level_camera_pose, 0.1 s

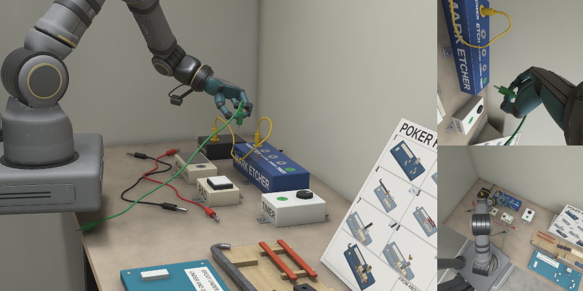R 57 385 1585, 42 65 -64, 87 -7 49, 2, tips 14 28 90, 16 48 91, 5 38 53. Base. Camera 558, 0 27 96, 100 -1 0
R514596646542565436587493549002t500500500i500500500m500500500 B500500500

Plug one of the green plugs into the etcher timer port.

R530602642545553428586497552000t502516491i503485490
